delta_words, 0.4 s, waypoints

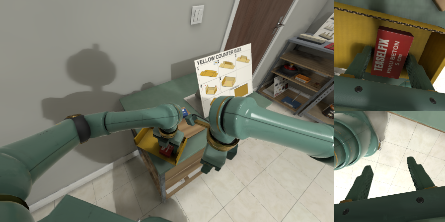R 129 398 162, 0 100 0, 46 0 89, 59. L 5 519 268, 0 100 -1, 88 -1 -47, 60. Base. Head 16 47. Camera 540, 0 73 68, 100 0 0

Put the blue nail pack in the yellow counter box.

R left 1 away 1 tipaway 0 L up 50 tipaway 0 open 5 B500500500 E505500
